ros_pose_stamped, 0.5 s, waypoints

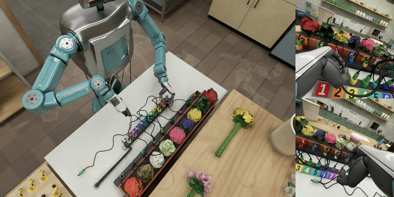R 452 -221 1045, 18 30 -94, 96 -26 10, 12, tips 18 28 106, 18 66 108, 6 44 74. L 541 8 925, 30 -82 -49, -94 -34 -1, 0, tips 19 -38 104, 20 -52 107, 7 -44 69. Base. Camera 790 -507 1945, -30 40 -87, 74 67 5
right_pose: {position: {x: 0.4522, y: -0.2212, z: 1.0446}, orientation: {x: -0.777, y: -0.605, z: -0.164, w: 0.064}}
right_gripper: {position: 0.0116}
right_thumb: {thumb_x: 0.0176, thumb_y: 0.0281, thumb_z: 0.1065}
right_index: {index_x: 0.0176, index_y: 0.0658, index_z: 0.1076}
right_middle: {middle_x: 0.0062, middle_y: 0.0436, middle_z: 0.0740}
left_pose: {position: {x: 0.5414, y: 0.0078, z: 0.9248}, orientation: {x: 0.704, y: -0.499, z: 0.415, w: 0.288}}
left_gripper: {position: 0.0000}
left_thumb: {thumb_x: 0.0186, thumb_y: -0.0381, thumb_z: 0.1045}
left_index: {index_x: 0.0195, index_y: -0.0519, index_z: 0.1070}
left_middle: {middle_x: 0.0067, middle_y: -0.0441, middle_z: 0.0692}
base: {forward: 0.0000, left: 0.0000, turn_left: 0.000}

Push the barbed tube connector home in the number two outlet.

right_pose: {position: {x: 0.4531, y: -0.2210, z: 1.0442}, orientation: {x: -0.777, y: -0.605, z: -0.163, w: 0.064}}
right_gripper: {position: 0.0118}
right_thumb: {thumb_x: 0.0178, thumb_y: 0.0280, thumb_z: 0.1063}
right_index: {index_x: 0.0178, index_y: 0.0655, index_z: 0.1074}
right_middle: {middle_x: 0.0061, middle_y: 0.0439, middle_z: 0.0741}
left_pose: {position: {x: 0.5400, y: 0.0124, z: 0.9017}, orientation: {x: 0.709, y: -0.498, z: 0.409, w: 0.286}}
left_thumb: {thumb_x: 0.0212, thumb_y: -0.0612, thumb_z: 0.0883}
left_index: {index_x: 0.0242, index_y: -0.0300, index_z: 0.0890}
left_middle: {middle_x: 0.0067, middle_y: -0.0441, middle_z: 0.0641}
base: {forward: 0.0000, left: -0.0001, turn_left: 0.000}
